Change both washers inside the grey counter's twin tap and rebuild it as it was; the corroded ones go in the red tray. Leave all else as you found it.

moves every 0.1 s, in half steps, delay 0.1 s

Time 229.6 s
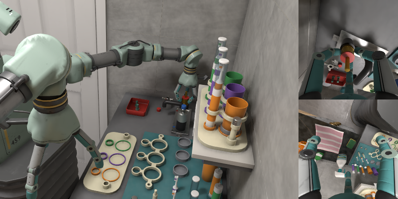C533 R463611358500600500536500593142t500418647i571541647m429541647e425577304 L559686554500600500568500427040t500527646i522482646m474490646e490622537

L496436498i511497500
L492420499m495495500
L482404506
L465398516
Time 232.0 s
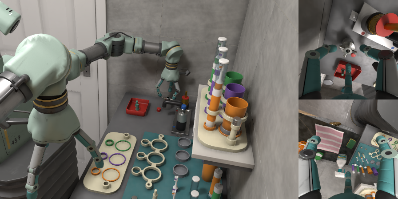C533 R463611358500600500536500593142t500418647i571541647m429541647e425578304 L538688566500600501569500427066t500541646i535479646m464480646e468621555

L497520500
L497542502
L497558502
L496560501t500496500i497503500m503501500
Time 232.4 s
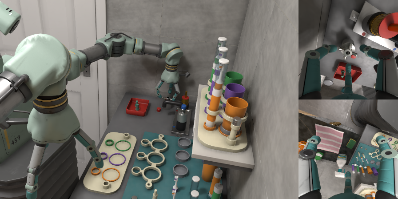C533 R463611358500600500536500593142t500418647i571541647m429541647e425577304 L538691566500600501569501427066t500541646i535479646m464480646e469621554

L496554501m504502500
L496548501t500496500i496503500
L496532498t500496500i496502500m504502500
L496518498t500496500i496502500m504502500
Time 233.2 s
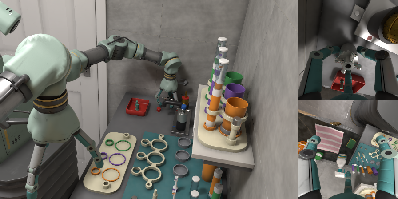C533 R463611358500600500536500593142t500418647i571541647m429541647e425578304 L538702567500600501569500427049t500532646i527484646m471484646e471624553

Lt500496500i496502500m503502500
Lt500501500i501500500m503502500
L497492500m500500501
L499472498t500494498i492505497m507503498
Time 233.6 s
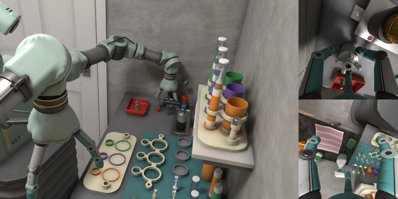C533 R463611358500600500536500593142t500418647i571541647m429541647e425578304 L538702567500600501569500427045t500531647i526484647m474485646e471624553

L499444498t500486496i484510494m514508495
L502406496t500482493i478513490m520512490
L504376495t500484494i480512491
L512356489
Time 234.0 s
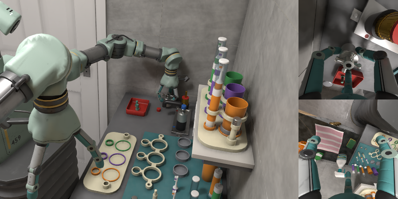C533 R464611358500600500536500593142t500418647i571541647m429541647e425578304 L538694567500600501569500427041t500528646i524486646m475486646e470622554

L518350484
L536354474m519511491
L554368465498500501500
L578400451e595452423
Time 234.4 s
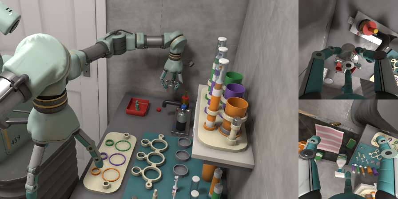C533 R463611358500600500536500593142t500418647i571541647m429541647e425578304 L542672565500600501569500427041t500528646i524486646m475486646e471618553

L592438443
L584482446
L564514458502500499500
L534524475
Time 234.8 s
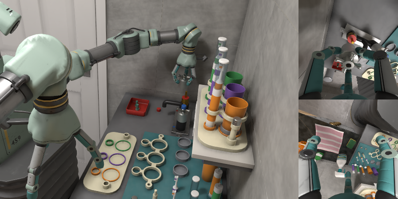C533 R464611358500600500536500593142t500418647i571541647m429541647e425578304 L556663557499600499569500427041t500528646i524486646m475486646e486612541

hold
hold
L496498498
hold
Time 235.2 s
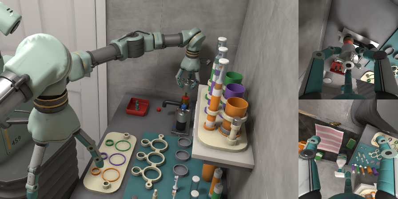C533 R463611358500600500536500593142t500418647i571541647m429541647e425577304 L559666555500600500569500427041t500528646i524486646m475486646e490613537

hold
hold
hold
hold
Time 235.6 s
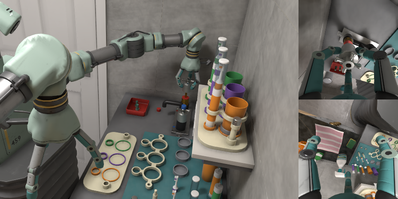C533 R464611358500600500536500593142t500418647i571541647m429541647e425578304 L559667555500600500569500427041t500528646i524486646m475486646e491613537

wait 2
L493494498
hold
Li480511491
hold
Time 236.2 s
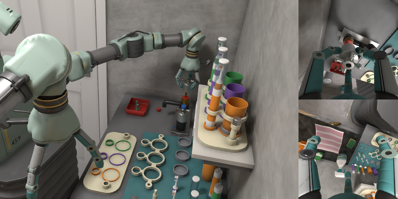C533 R463611358500600500536500593142t500418647i571541647m429541647e425578304 L559666555500600500569500427041t500528646i524486646m475486646e490613537

L496496498
L496504498
L496522498
L496538498
L496548498
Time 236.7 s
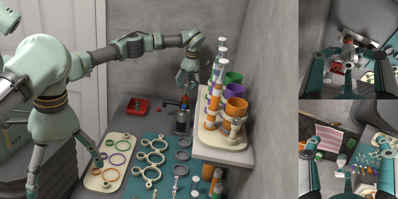C533 R463611358500600500536500593142t500418647i571541647m429541647e425578304 L559668555500600500569500427041t500528646i524486646m475486646e490613537

L496546498
L496538498
L496528498
L496520498
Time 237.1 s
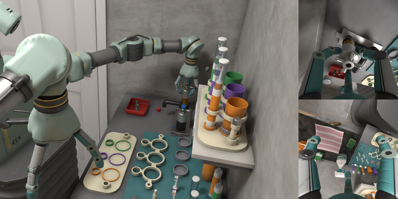C533 R464611358500600500536500593142t500418647i571541647m429541647e425578304 L559676555500600500569500427041t500528646i524486646m475486646e490617538

L496514498
L496512498
L496512498
L496512498
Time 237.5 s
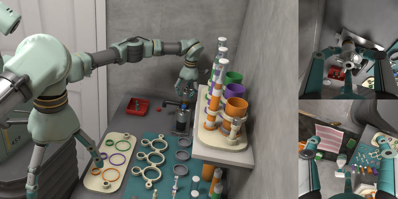C533 R463611358500600500536500593142t500418647i571541647m429541647e425578304 L559679555500600500569500427041t500528646i524486646m475486646e490619538

L496510498
hold
hold
hold
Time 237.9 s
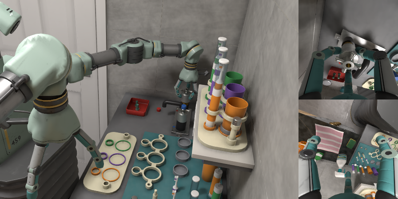C533 R463611358500600500536500593142t500418647i571541647m429541647e425578304 L559681555500600500569500427041t500528646i524486646m475486646e490620538

hold
L494510499
L494524499
L494528499
L496522498t500488496i485508494m515508494
L496512498t500496499i495503499m505503499
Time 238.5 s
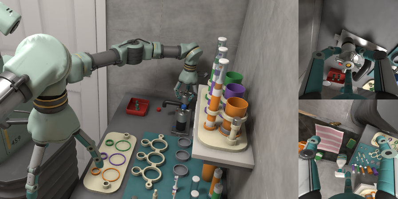C533 R463611358500600500536500593142t500418647i571541647m429541647e425578304 L559684555500600500569500427041t500528646i524486646m475486646e490621538

Lt500501500i501500500m499500500
Lt500502500i502499500m498499500
Lt500503500i503499500m497499500
Lt500504500i503498500m497498500
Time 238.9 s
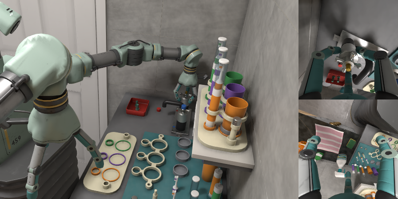C533 R463611358500600500536500593142t500418647i571541647m429541647e425578304 L559686555500600500569500427045t500530646i526485646m473485646e490622537

Lt500510500i509495500m492495500
L496498498
Lt500506500
hold
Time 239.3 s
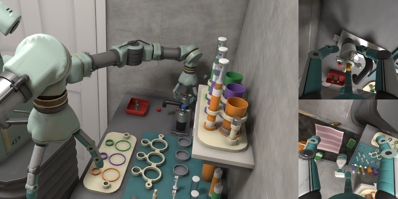C533 R463611358500600500536500593142t500418647i571541647m429541647e425578304 L559686555500600500569500427060t500539646i532481647m467481647e490622537

L496482498
L496460498
L496436498
L496416498
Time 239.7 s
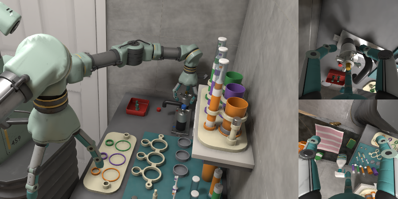C533 R463611358500600500536500593142t500418647i571541647m429541647e425578304 L559686555500600500569500427065t500541646i535479647m465480646e490622538

L477406499500494500500
L451400504500490500500t500499500i500501500m501500500
L414426508500484500500t500491500i492505500m508504500
L383468513500480500500t500488500i490506500m510506500
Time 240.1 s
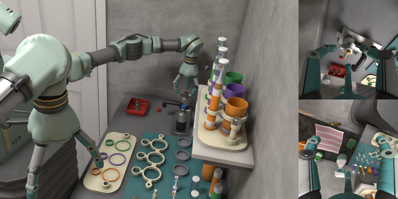C533 R463611358500600500536500593142t500418647i571541647m429541647e425578304 L558674555500600500569500428065t500541646i535479647m465480646e487616540

L369524514500480500500t500488500i490506500m510506500
L371566513500478500500t500499500i499501500m501501500
L387598508500480500500t500495499i493504498m507504498
L409618504498480501500t500496500i496502500m503502500
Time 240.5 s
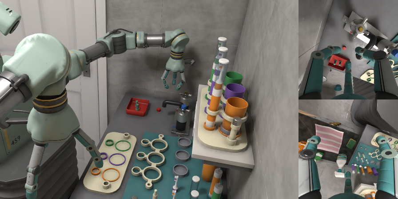C533 R463611358500600500536500593142t500418647i571541647m429541647e425578304 L539671557501600500577500436043t500529646i526485647m474485647e469618555

L434622501498480501500t500495499i494503498m506503498
L457614502498482501500t500490496i488507495m512507495
L476586500t500499500i498501500m502501500
L487550499500492500500t500494498i493504498m507504498
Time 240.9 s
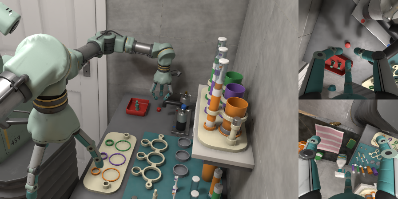C533 R463611358500600500536500593142t500418647i571541647m429541647e425578304 L528690558500600500583500445031t500524645i520489645m480488645e458621560

Lt500505502i505497503m495497503
Lt500503502
L497498500
Li503498501
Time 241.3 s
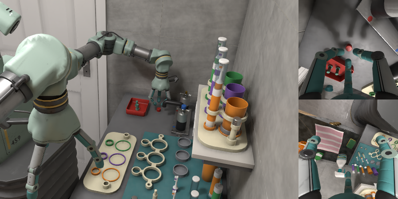C533 R463611358500600500536500593142t500418647i571541647m429541647e425578304 L527697558500600500585500448029t500523645i519489645m481489645e457622560

hold
L499510498
L499530498
L500544497
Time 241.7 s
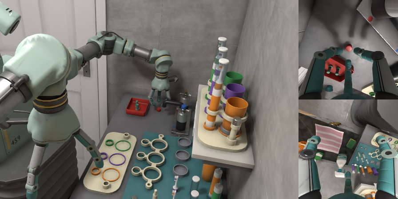C533 R463611358500600500536500593142t500418647i571541647m429541647e425578304 L527697558500600500585500448033t500525647i521488646m479488646e458622560

L500548497t500499500
L500538497t500495500i497502501m503502501
L499522498t500495500
Lt500495500i496502500m504502500
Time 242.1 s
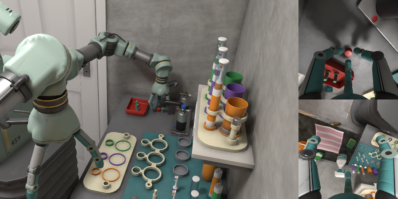C533 R463611358500600500536500593142t500418647i571541647m429541647e425578304 L527704558500600500585500448032t500523647i521488646m479488646e460622559

L497500500t500495500i495503500m505503500
Lt500495500i495503500m505503500
Lt500495500i495503500
Lt500499500i499501500
